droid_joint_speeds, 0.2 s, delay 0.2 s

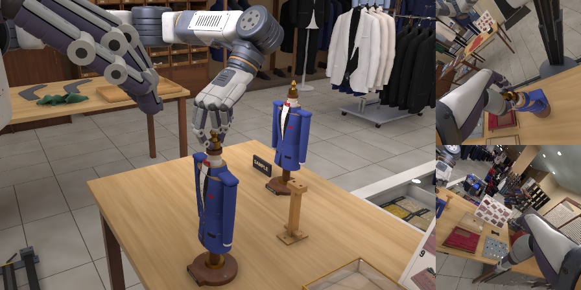R joints 112 100 -79 114 103 -64 -2, 448 -431 1367, 32 11 -94, 89 32 34, 96, tips 15 -12 123, 21 106 124, 4 106 125, -13 107 122, -28 104 102. L joints 88 14 -85 61 123 -93 -90, 551 12 1171, 0 0 -100, 75 66 0, 17, tips 16 -31 124, 24 -62 124, 7 -64 125, -10 -43 56, -22 -42 51. Torso joints 857. Camera 551 -670 1458, 1 92 -40, 100 -1 0

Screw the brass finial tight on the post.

[0.01, 0.01, 0.01, 0.03, -0.01, -0.01, 0.03, 0.00, 0.000, 0.000, 0.000, 0.000, 0.000, 0.000, 0.000, 0.000, 0.000, 0.000, 0.000, 0.000, 0.000, 0.000, 0.000, -0.01, 0.53, -0.02, 0.86, -0.26, 1.02, 1.44, 0.74, 0.000, 0.000, 0.000, 0.001, -0.005, 0.000, 0.000, 0.000, 0.000, 0.000, 0.000, 0.000, 0.000, 0.000, 0.000, 0.001]
